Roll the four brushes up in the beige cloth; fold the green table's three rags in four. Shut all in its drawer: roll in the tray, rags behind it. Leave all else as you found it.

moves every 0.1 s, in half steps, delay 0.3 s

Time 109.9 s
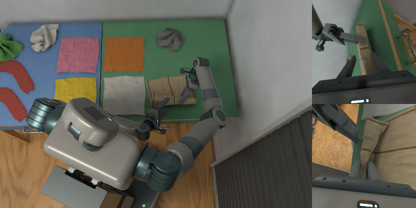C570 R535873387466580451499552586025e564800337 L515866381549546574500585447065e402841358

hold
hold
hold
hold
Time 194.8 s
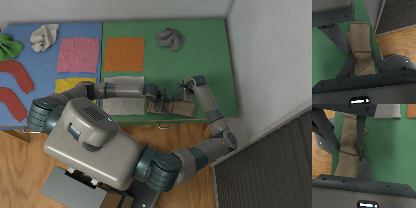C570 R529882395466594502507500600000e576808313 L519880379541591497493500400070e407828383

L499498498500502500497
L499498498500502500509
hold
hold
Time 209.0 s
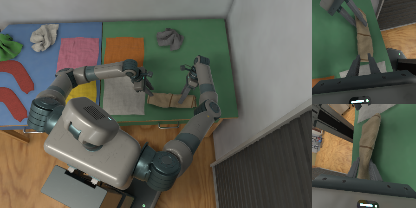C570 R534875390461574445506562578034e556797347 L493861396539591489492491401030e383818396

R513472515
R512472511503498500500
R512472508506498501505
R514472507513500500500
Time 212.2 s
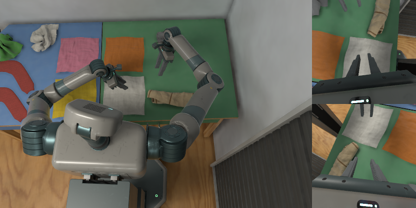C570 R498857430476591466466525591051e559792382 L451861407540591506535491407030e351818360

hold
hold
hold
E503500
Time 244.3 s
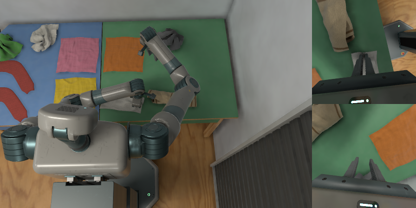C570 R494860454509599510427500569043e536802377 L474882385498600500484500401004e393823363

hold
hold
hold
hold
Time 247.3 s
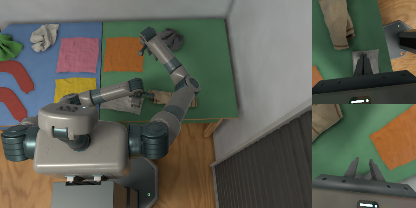C570 R494860454509599510427500569043e536802377 L473882385498600500485500401002e392823363

L498502498500500500497
hold
L498502498500500500504
hold
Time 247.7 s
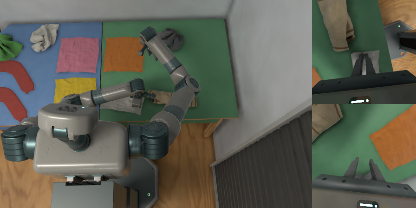C570 R494860454509599510427500569043e536802377 L474882385498600500485500401006e393823363

hold
L498502496500500500511
hold
L496502496500500500511
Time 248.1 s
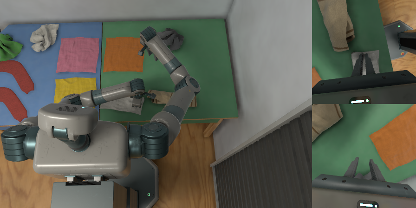C570 R495860454509599510427500569043e536802377 L474882385498600500485500401010e393823363

hold
L496502498500500500510
hold
hold
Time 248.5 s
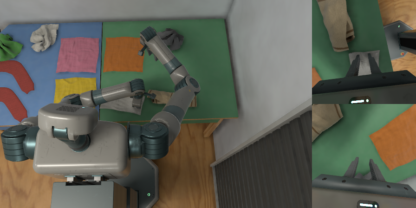C570 R495860454509599510427500569043e536802377 L474882385498600500485500401041e393823363

hold
L498488498500510500500
L496474498500520500500
L498468498500528500500
L498470498500532500500
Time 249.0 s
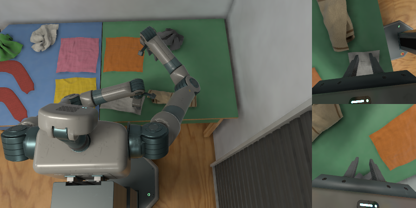C570 R495860454509599510427500569043e536802377 L474882385498600500484500401042e393823363

L498480496500534500500
L498488498500534500500
L498494496498534500500
L498498498498534502500
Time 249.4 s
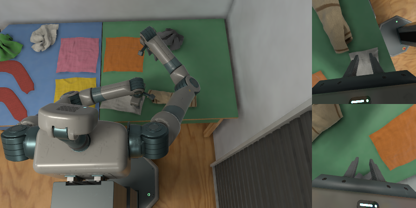C570 R494860454509599510427500569043e536802377 L473878385498600501465500406042e392820366

L498498498498534502500
L500498498500534500500
L500498498500534500500
L500498498500534500500
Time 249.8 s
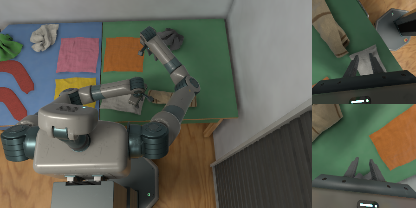C570 R494860454509599510427500569043e536802377 L473877385497600500449499414042e392818369

L500498498498536500500
L500498496498536500500
L500498498500536500500
L500498498500534500500
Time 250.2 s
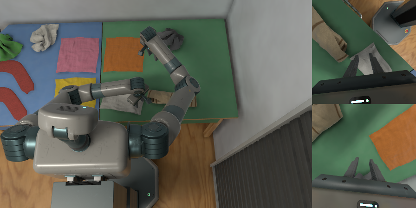C570 R495860454509599510427500569043e536802377 L474877385497600500433498426042e392815371

L500498498500536500500
L500498498498536500500
L500498498498536500500
L500498498498536500500
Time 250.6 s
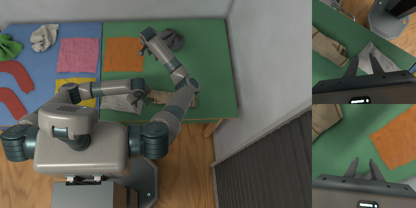C570 R495860454509599510427500569043e536802377 L474877385497600500418498443042e391813374

L500498498500536500500
L500498498500538500500
L500498498500538500500
L500498498498538500500
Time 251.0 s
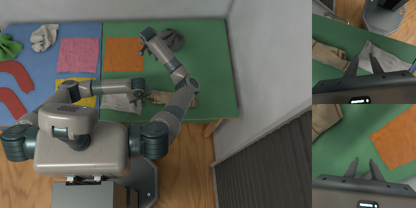C570 R495860454509599510427500569043e536802377 L474877385497600500408497462042e392810376

L500498496498538500500
L500498498500538500500
L502498498500538500500
L502500498500538500500
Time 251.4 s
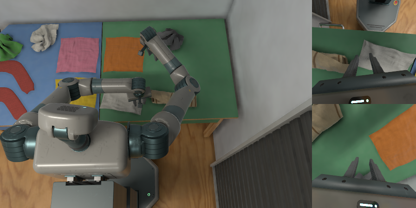C570 R495860454509599510427500569043e536802377 L474877385497600500401497483042e392808378

L502500496498538500500
L500498498498538500500
L500498498500528500500
hold
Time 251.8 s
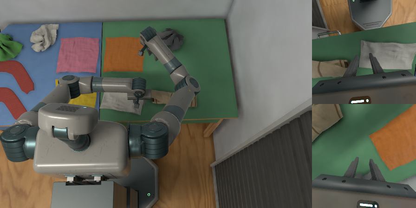C570 R495860454509599510427500569043e536802377 L475878385497600501400497503042e392805380

L498498498500504500500
L498498498
hold
hold
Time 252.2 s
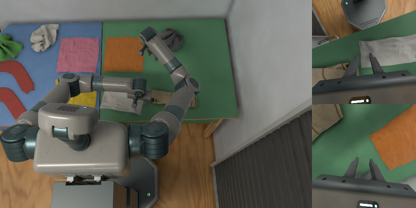C570 R495860454509599510427500569043e536802377 L475878385497600501401496515042e393804381

L498506498
L498514498
L498520498
L498520498
L500516496
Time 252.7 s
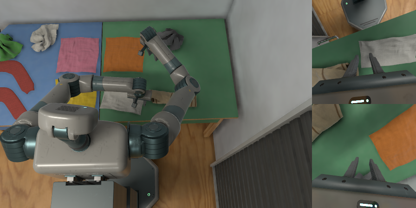C570 R495860454509599510427500569043e536802377 L475879385496600501401496514042e393804381

L500514498
L500512498
L498510498
L498506498
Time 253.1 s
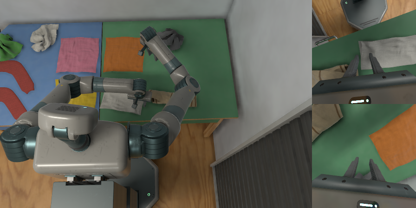C570 R495860454509599510427500569043e536802377 L475882385496600500401496514042e393805380

hold
hold
L494506499500500500494
L492506499
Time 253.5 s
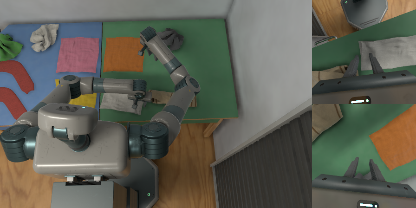C570 R494860454509599510427500569043e536802377 L475883385497600500401497514042e393806380

L490506499500500502493
L488506499
L490506499500500502493
L488506499
L488506499500500502495
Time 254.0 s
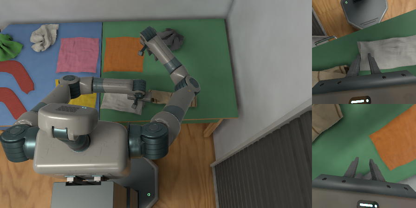C570 R495860454509599510427500569043e536802377 L475883385497600500401497514031e393806380

L488506499
L488506499500500502495
L488506499
L488506499500500502495
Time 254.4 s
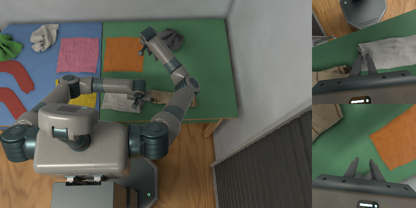C570 R495860454509599510427500569043e536802377 L474883385496600501401496514019e392806380

L488506499500500504500
L488506499500500504497
L488506499
L488506499500500504497
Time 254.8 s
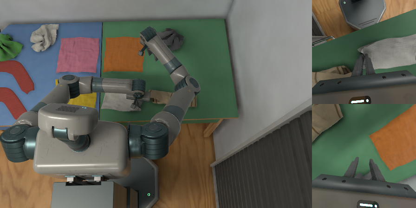C570 R495860454509599510427500569043e536802377 L472883385495600501401495515010e392805380

L488506499502500504500
L492506497502500504497
hold
hold
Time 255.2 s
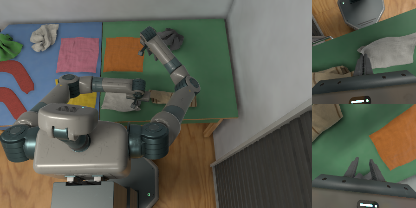C570 R494860454509599510427500569043e536802377 L471883386493600501401493515002e392805380

hold
L486490500497500492500
L478474501496500484500
L472460501497500476500
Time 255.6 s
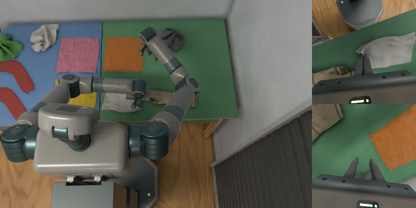C570 R495860454509599510427500569043e536802377 L471883386492600502401491515002e392805380

L470454501497500474500
L472456499497500474500
L472458501495500474500
L472460501495500474500
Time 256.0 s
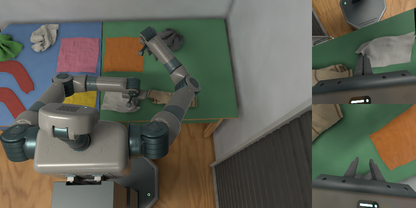C570 R494860454509599510427500569043e536802377 L467878386502600500401502515002e381805382

L470462503495500472500
L468466502495500472500
L466468502495500472500
L466468502497500470500
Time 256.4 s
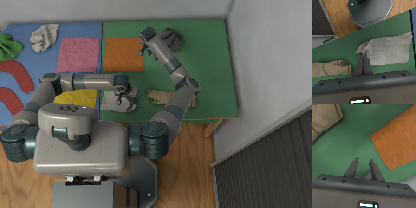C570 R495860454509599510427500569043e536802377 L463871387517599498403517514002e366805382

L466470502497500470500
L464470502497500470500
L464474502495500470500
L462476504497500470500
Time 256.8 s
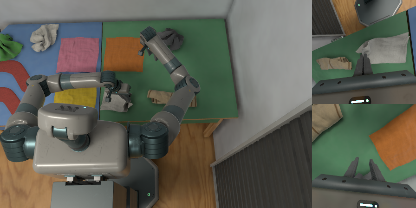C570 R494860454509599510427500569043e536802377 L457866387533594496407533514002e351805378

L466480502497500472500
L474484501498500480500
hold
hold
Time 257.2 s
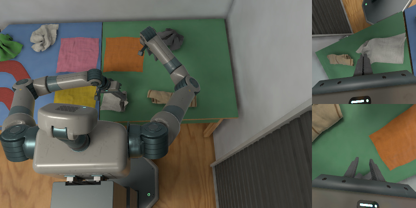C570 R494860454509599510427500569043e536802377 L451862388548587493413549513002e337805372

L500498500500500498500
hold
hold
hold
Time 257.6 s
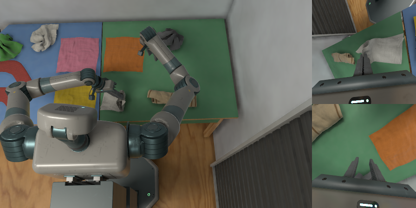C570 R494860454509599510427500569043e536802377 L450861388552585493416553512002e333805370

hold
hold
L502500496
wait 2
L500500498
hold
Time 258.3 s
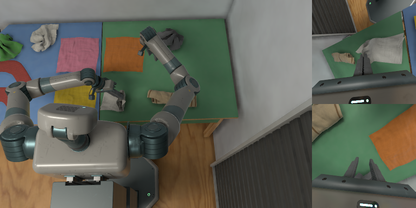C570 R494860454509599510427500569043e536802377 L450861388552585493416553512002e333805370

hold
L484502498499502490500
L470506499498502480500
L456510501495500474500
L454512501495500472500
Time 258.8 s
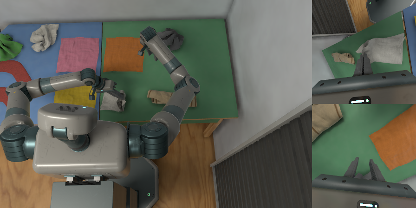C570 R494860454509599510427500569043e536802377 L450862388553584492417554512002e332805370

L456514503497500472500
L458518503497500474500
L462518504498498478500
L464520502498498482500
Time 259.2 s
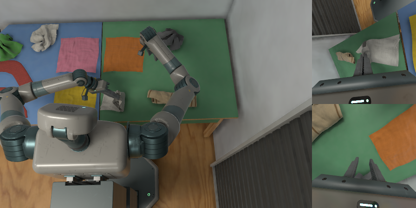C570 R494860454509599510427500569043e536802377 L442864389566574490427567511002e321806361

L466520502498500484500
L468524502498500486500
L470526501498500486500
L472528501499500488500
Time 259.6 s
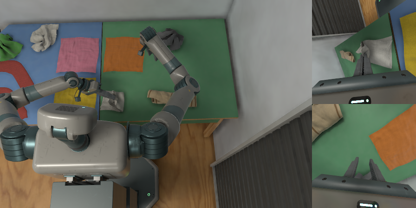C570 R494860454509599510427500569043e536802377 L436867390573567489433574510002e315807354

L474532501499500490500
L476532501499500492500
L478536501499500494500
L480536500499500494500
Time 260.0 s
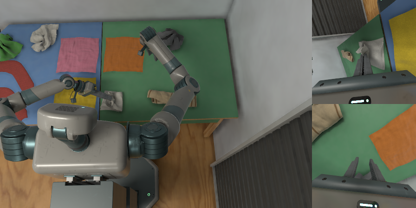C570 R494860454509599510427500569043e536802377 L431872390578562488439579509002e312809349

L488526499
L494512499
hold
hold
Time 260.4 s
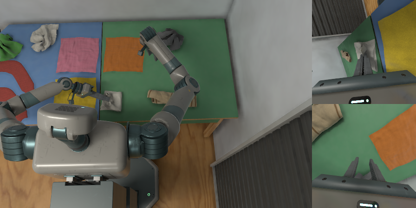C570 R494860454509599510427500569043e536802377 L428878390580559488442581509002e313812345

hold
hold
hold
L502498500
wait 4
L504494498500500500510
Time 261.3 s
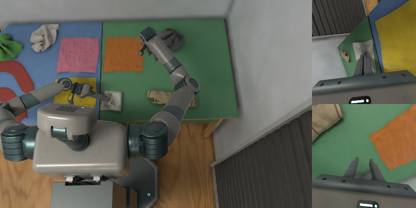C570 R494860454509599510427500569043e536802377 L428879391580559488442581509002e313812345

L506492497500500500513
L508490497
L506490497500500500507
L504492498
L502492498
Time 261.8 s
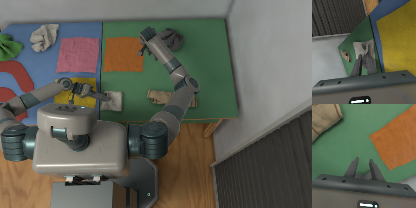C570 R494860454509599510427500569043e536802377 L428878391580559488442581509015e313812346

L496494498
L490494499
L482496500
L474498501500500500504
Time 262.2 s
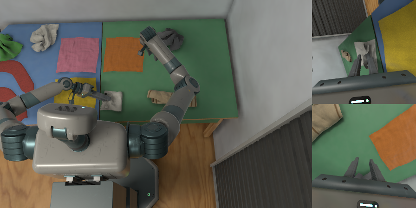C570 R494860454509599510427500569043e536802377 L429877391580559488442581508022e313811346

L468498504
L464496504500500500504
L462492504
L462486504
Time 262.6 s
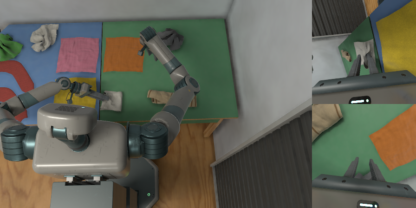C570 R494860454509599510427500569043e536802377 L424876391580559488442581508028e311811345

L460480503
L458472503500500500504
L454466505
L456462505
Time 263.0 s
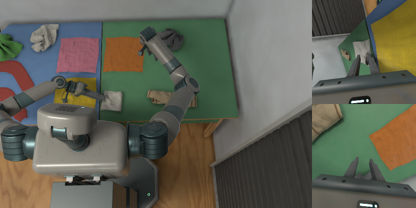C570 R494860454509599510427500569043e536802377 L419875392580559488442581508028e307808343

L466472504
hold
hold
hold
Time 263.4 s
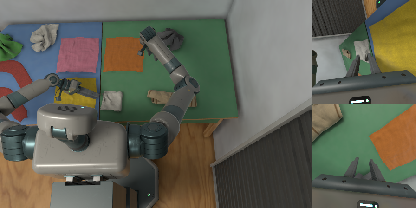C570 R494860454509599510427500569043e536802377 L411869393580559488442581508032e302804341

L502498498
hold
R484492504 L498488504500496504500
R456482517 L492474517497490512500e488470519
R429472530498502502500 L485460530496482519503
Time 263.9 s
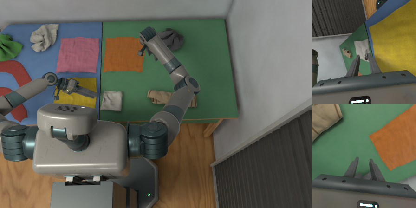C570 R494860454509599510427500569043e536802377 L411869393580559488442581508032e302804341

R412468538496502504500 L480454538495478523500
R408468539 L479454543493478525500
R408466537496502504500 L483454546493478525500
R410466538 L485458548493478525500
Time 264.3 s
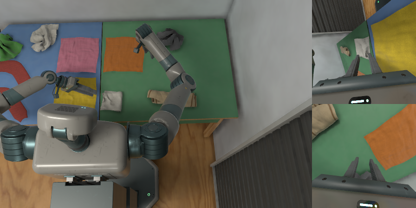C570 R483856459508599508428500569043e527800383 L408863398575566494434575500035e299798344

R410466538496502504500 L490462551495476525500
R410466538496502504497 L492466555495476525500
R408464539 L494472557495476525500
R408464539498502502500 L495474561493478525503
